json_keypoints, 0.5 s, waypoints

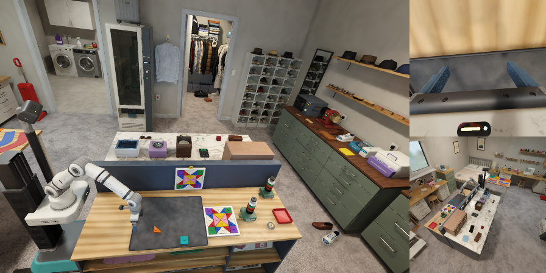R 616 -251 37, -1 0 -100, 3 100 0, 110. Base. Camera 801 -1061 1255, 20 83 -53, 98 -16 13
{"arm": {"points": [616.6, -250.9, 156.9, 614.1, -316.3, 37.2, 617.6, -186.6, 36.6]}, "base": [0.0, 0.0, 0.000]}

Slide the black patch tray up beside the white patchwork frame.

{"arm": {"points": [608.9, -252.0, 140.7, 606.4, -317.4, 21.0, 610.0, -187.7, 20.3]}}
